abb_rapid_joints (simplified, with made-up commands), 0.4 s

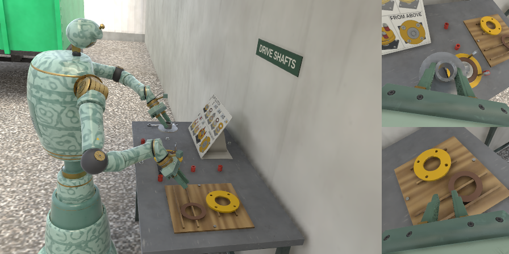R joints -28 55 9 123 31 -79 -86, 361 -508 110, 54 -45 -71, -64 -77 1, 27. L joints 78 17 -93 101 60 -58 -120, 480 -93 202, 42 -55 -72, -79 -61 0, 41. Torso joints 425. Base. Camera -274 -1474 890, 50 77 -40, 85 -51 10
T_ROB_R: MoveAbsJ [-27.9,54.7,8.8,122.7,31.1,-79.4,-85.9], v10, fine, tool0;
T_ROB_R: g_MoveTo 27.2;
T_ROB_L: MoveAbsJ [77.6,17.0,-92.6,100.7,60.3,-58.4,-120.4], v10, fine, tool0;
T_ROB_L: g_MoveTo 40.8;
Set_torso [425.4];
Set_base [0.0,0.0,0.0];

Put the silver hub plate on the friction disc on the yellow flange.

T_ROB_R: MoveAbsJ [-27.9,54.7,8.8,122.8,31.0,-79.4,-85.9], v10, fine, tool0;
T_ROB_L: MoveAbsJ [73.1,10.2,-93.4,102.3,55.1,-60.9,-117.9], v300, fine, tool0;
T_ROB_L: g_MoveTo 30.3;
